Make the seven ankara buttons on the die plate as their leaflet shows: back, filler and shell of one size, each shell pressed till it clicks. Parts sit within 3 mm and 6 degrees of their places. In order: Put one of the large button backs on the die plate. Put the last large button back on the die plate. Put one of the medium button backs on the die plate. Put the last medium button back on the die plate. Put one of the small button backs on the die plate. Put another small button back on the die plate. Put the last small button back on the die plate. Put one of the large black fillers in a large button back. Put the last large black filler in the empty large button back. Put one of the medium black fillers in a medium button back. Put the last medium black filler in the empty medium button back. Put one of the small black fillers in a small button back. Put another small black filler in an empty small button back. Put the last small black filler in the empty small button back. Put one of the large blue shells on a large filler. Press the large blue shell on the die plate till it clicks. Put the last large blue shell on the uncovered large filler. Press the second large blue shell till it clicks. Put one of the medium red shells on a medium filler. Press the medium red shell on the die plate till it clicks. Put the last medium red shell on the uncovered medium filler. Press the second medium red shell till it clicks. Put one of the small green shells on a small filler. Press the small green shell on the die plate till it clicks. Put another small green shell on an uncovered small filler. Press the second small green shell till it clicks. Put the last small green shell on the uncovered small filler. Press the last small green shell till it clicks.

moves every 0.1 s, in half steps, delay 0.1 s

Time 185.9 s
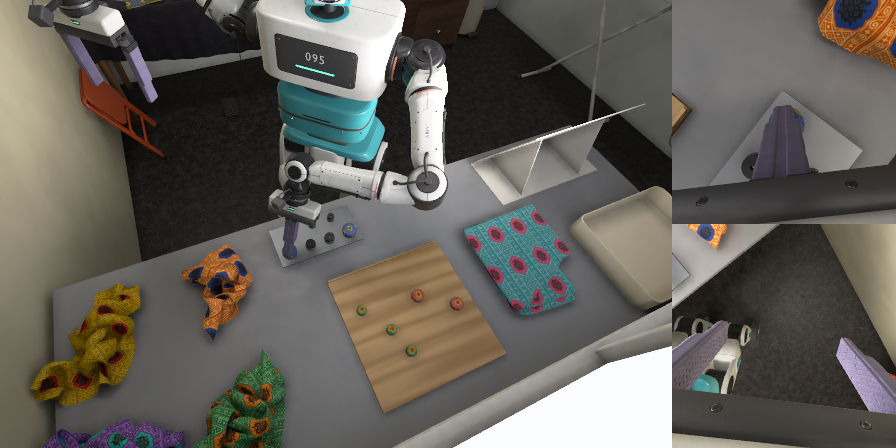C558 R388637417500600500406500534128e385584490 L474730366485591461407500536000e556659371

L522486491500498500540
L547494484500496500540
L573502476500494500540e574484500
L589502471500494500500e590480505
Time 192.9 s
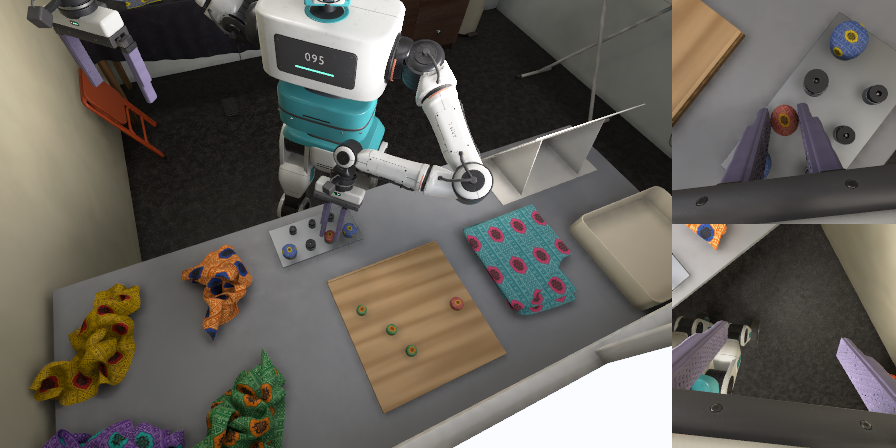C558 R388638416500600500406500534128e384583490 L504732380485591462407499536032e582661376

hold
hold
hold
L500504500500500498513
hold
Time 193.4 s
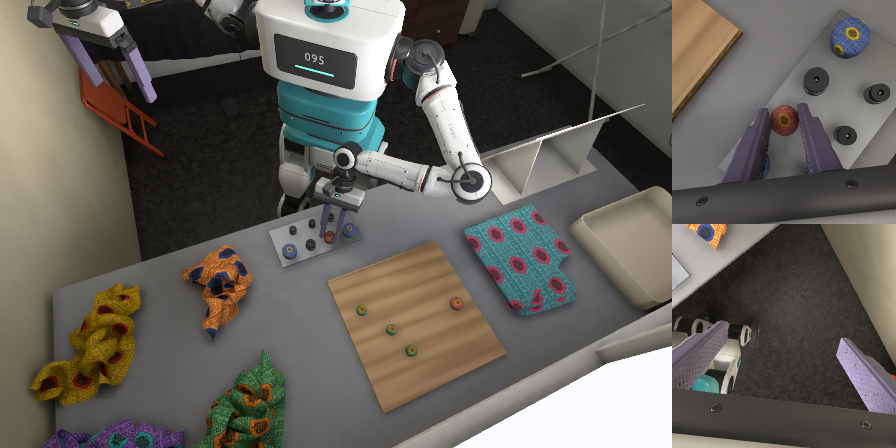C558 R388638416500600500406500534128e384583490 L503733379485591462407499536032e582661376

hold
L500502500
L500492502
L500480500
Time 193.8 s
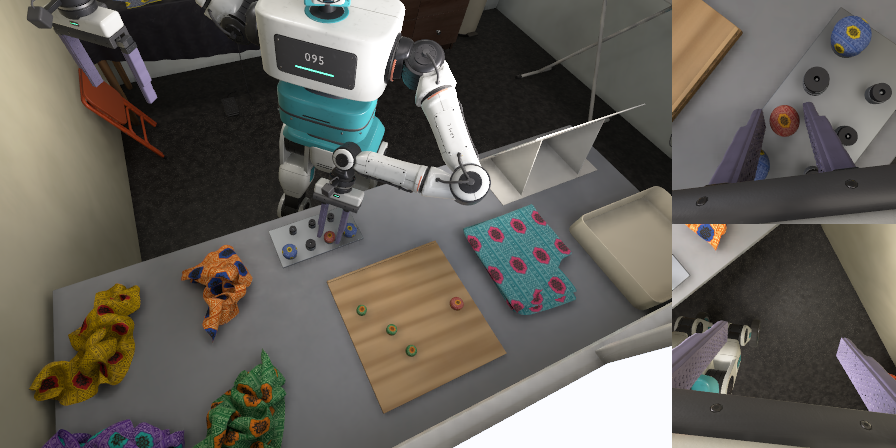C558 R388638416500600500406500534128e384583490 L503734379485591462407500536045e582661376

L500474496
L498480494
L498488494
L498494496e496492496
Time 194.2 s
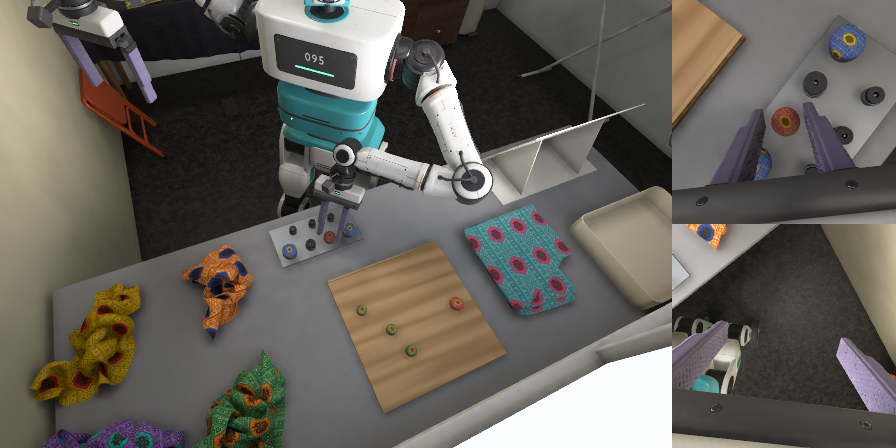C558 R388638416500600500406500534128e384583490 L503729379485591462407500536045e582659375

Le498492496
hold
hold
L500500498500500500460
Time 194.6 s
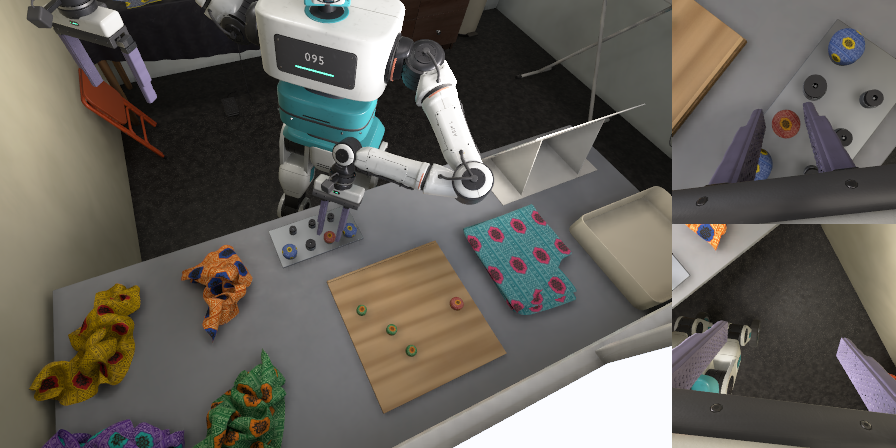C558 R388638416500600500406500534128e385583490 L503729378485591462407500536045e582658375

L500500498500500500460
L500500500500500500460
hold
hold
L500500500500500500472
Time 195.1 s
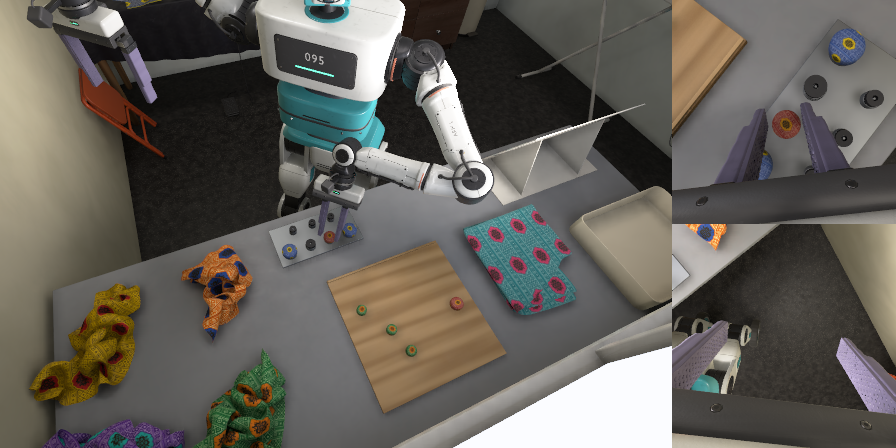C558 R388638416500600500406500534128e385583490 L503729378485591462407500536018e582658375

hold
hold
L500504500
L500510500
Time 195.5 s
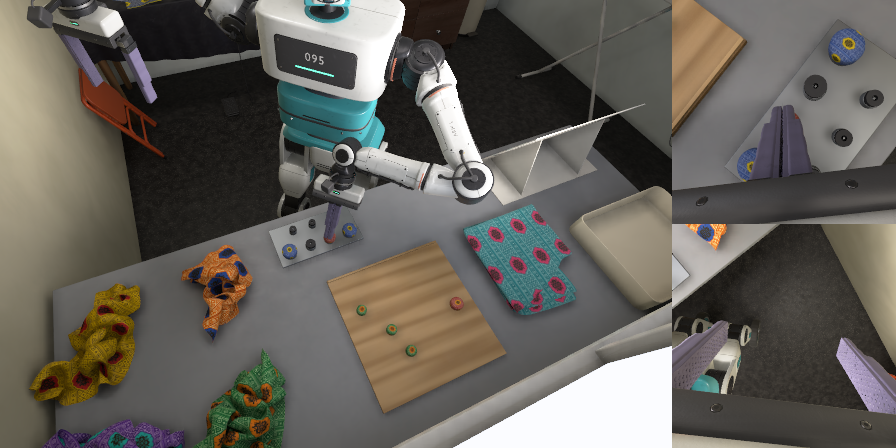C558 R388638416500600500406500534128e384583490 L503729378485591462407500536000e582658375

L500514500
L500516500
L500518500
L500522500
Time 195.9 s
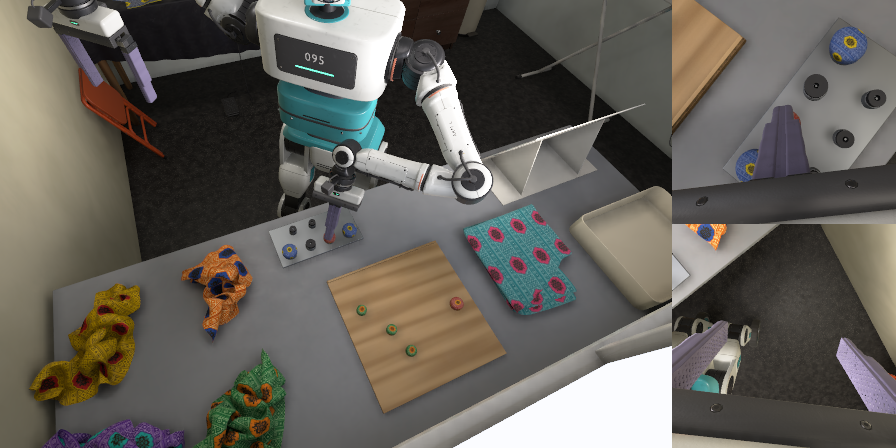C558 R388637416500600500406500534128e385583490 L503730378485591461407500536000e582659375

L500524500
hold
hold
L500504500
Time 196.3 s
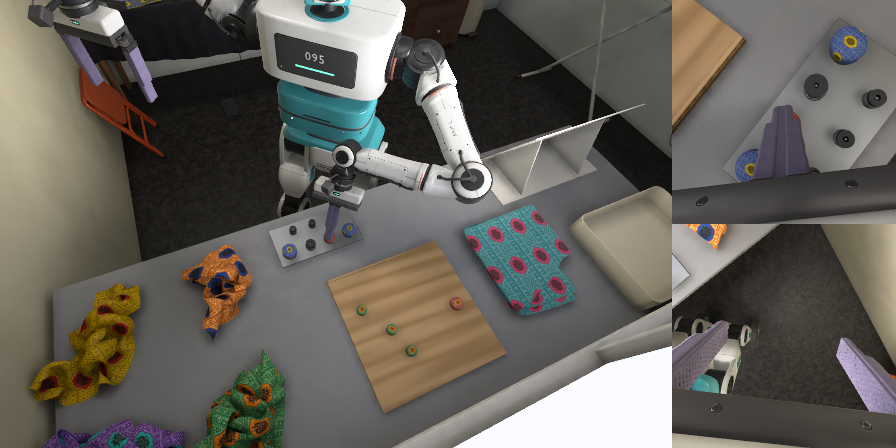C558 R388638417500600500406500534128e384583490 L503730378485591461407500536000e582660375

L504488498504500500540
L522488487502496500540
L547494476500492500540
L569502462500490500540e577472527
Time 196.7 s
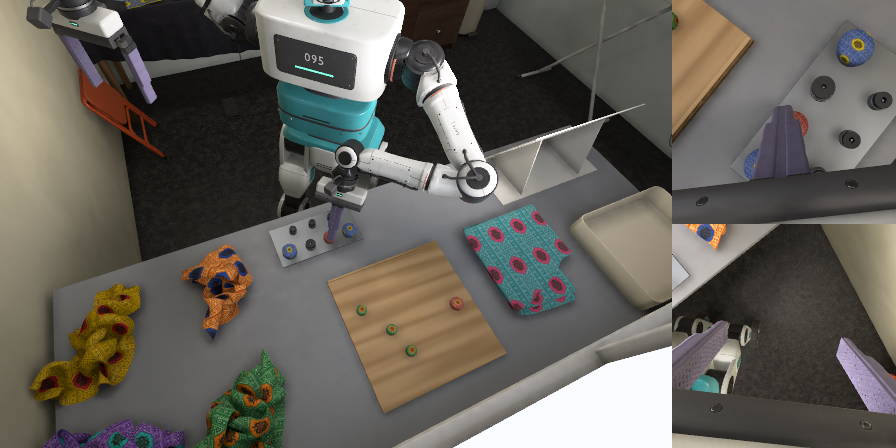C558 R388638416500600500406500534128e384584490 L506729376486591462406500534000e584658376

L586502453500488500540e593464539
L592500449500486500531e592460547
L594498449500486500500e584462555
L594500449500486500500e576464559
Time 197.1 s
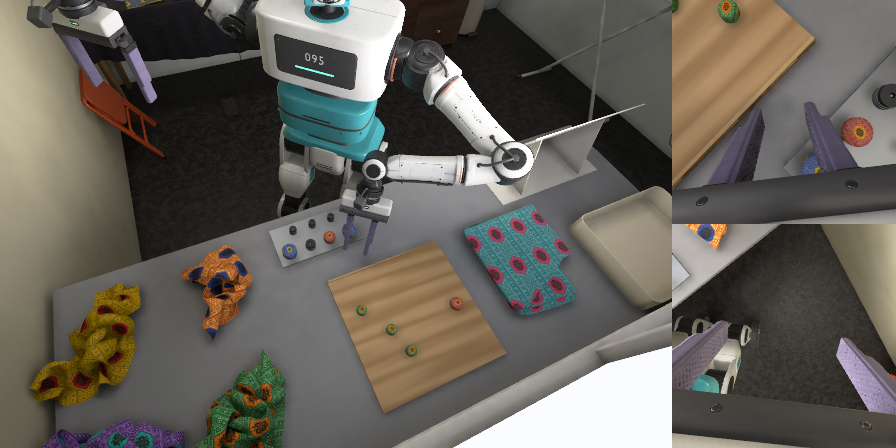C558 R388637416500600500406500534128e385584490 L528729365490591461403500524048e607649387

L594500449500486500500e568466560
L594500449498486500500e556472560
L592500449498484500500e548472556
L592500451500484500500
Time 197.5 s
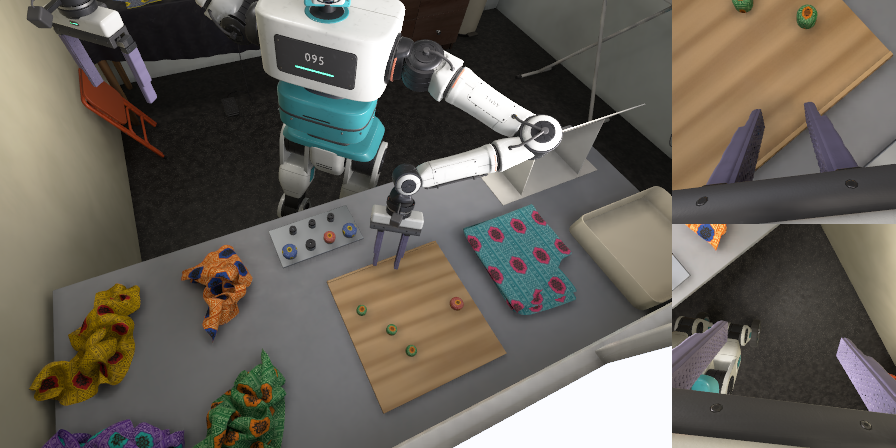C558 R388637416500600500406500534128e385584490 L548729354494591459401500513048e620642400

L594500449500486500500
L594500449500486500500
L594500449500486498500
L592500449500486498500
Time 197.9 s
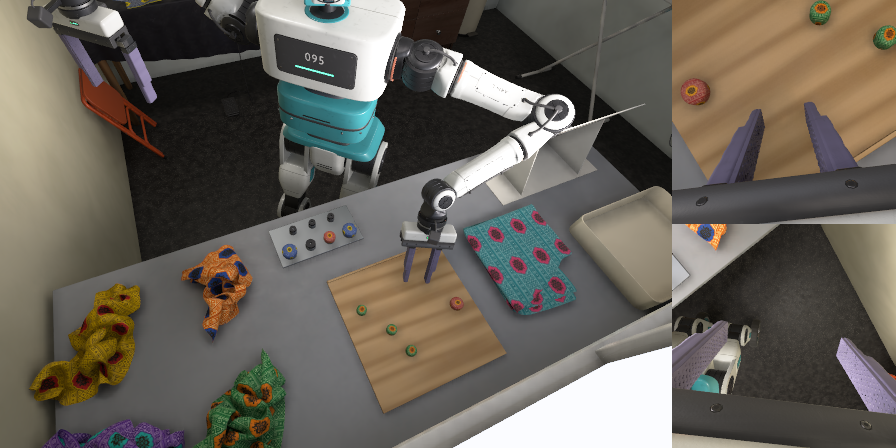C558 R388638416500600500406500534128e384583490 L569729343499591459400500503048e626638410

L592500451500486500500
L586500455498486500500
L575502458498488500500
L559504468500492498500
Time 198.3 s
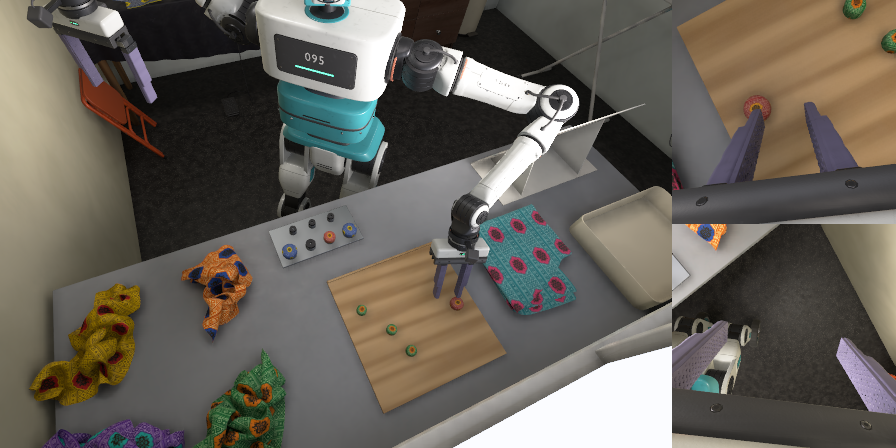C558 R388638416500600500406500534128e384583490 L585729334502591459400499494048e628636413

L539506479500494498500
L518504491
hold
hold
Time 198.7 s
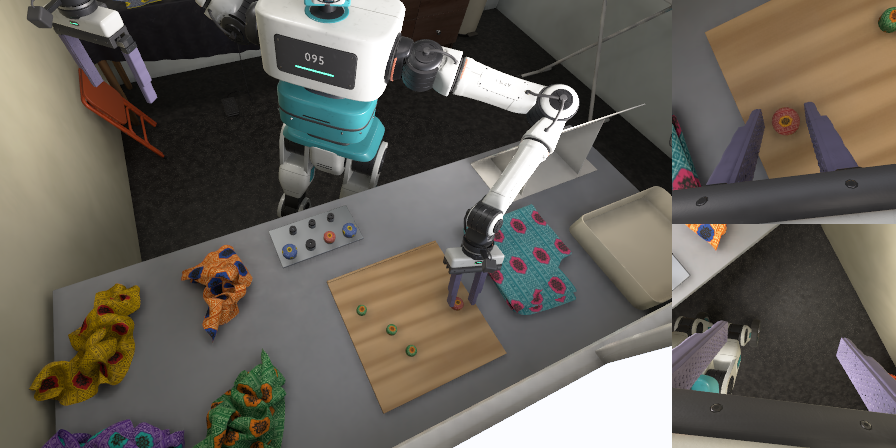C558 R388638416500600500406500534128e384583490 L592730330504591459401500490048e628636413

L500500500
L500504500500500500495
L500520500
L498534500
L500530500
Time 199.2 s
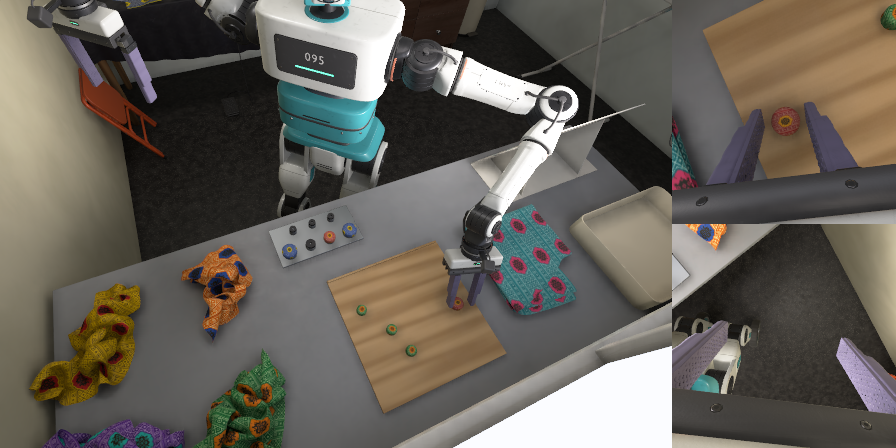C558 R388638416500600500406500534128e384583490 L592734330504591460401500490043e627637412

L500516500
L500506502
hold
L500500500
